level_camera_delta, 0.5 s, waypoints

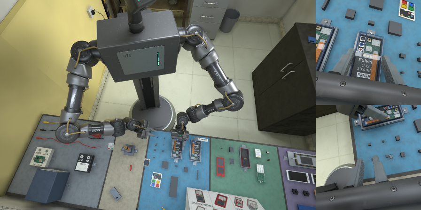R -55 1028 247, 63 77 -9, -14 0 -99, 20. L 105 1072 165, -10 69 -71, -99 0 14, 59. Base. Camera 1113, -2 91 40, 100 3 0

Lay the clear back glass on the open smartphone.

R500500500 L499508499500500500499 B500500500
